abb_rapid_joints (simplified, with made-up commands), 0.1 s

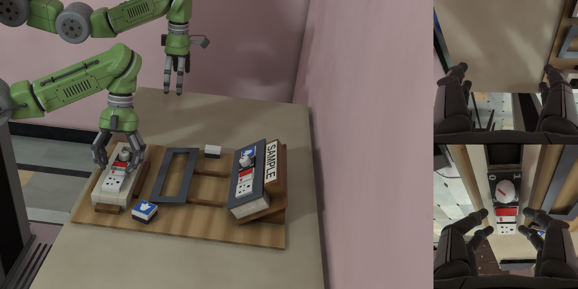R joints -26 -41 80 71 94 157 131, 370 -135 76, 0 -30 -95, 100 -1 0, 59, tips 18 -38 146, 18 37 146, -18 31 147, -18 -32 146. L joints 3 -30 95 51 112 157 -161, 455 220 149, 0 0 -100, 0 -100 0, 126, tips 18 74 147, 18 -74 147, -18 -74 147, -18 74 147. Torso joints 679. Base. Camera 677 -1062 805, -6 82 -56, 99 11 6
T_ROB_R: MoveAbsJ [-25.7,-41.4,79.6,71.2,94.1,157.4,131.2], v10, fine, tool0;
T_ROB_R: g_MoveTo 58.9;
T_ROB_R: Set_thumb [18.4,-37.5,146.2];
T_ROB_R: Set_index [18.4,37.4,146.3];
T_ROB_R: Set_middle [-18.4,31.4,146.6];
T_ROB_R: Set_ring [-18.4,-31.7,146.4];
T_ROB_L: MoveAbsJ [3.3,-29.8,94.7,51.1,112.3,156.7,-161.0], v10, fine, tool0;
T_ROB_L: g_MoveTo 126.1;
T_ROB_L: Set_thumb [18.4,74.0,146.6];
T_ROB_L: Set_index [18.4,-74.1,146.5];
T_ROB_L: Set_middle [-18.4,-74.1,146.5];
T_ROB_L: Set_ring [-18.4,74.1,146.5];
Set_torso [679.0];
Set_base [0.0,0.0,0.0];

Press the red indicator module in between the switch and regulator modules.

T_ROB_R: MoveAbsJ [-26.1,-47.4,85.9,71.6,91.9,160.8,128.5], v300, fine, tool0;
T_ROB_R: g_MoveTo 51.7;
T_ROB_R: Set_thumb [18.4,-33.5,146.2];
T_ROB_R: Set_index [18.4,33.3,146.3];
T_ROB_R: Set_middle [-18.4,33.1,146.5];
T_ROB_R: Set_ring [-18.4,-33.1,146.4];
T_ROB_L: MoveAbsJ [3.3,-29.9,94.7,51.2,112.3,156.8,-161.0], v10, fine, tool0;
Set_base [0.0,-0.1,0.0];
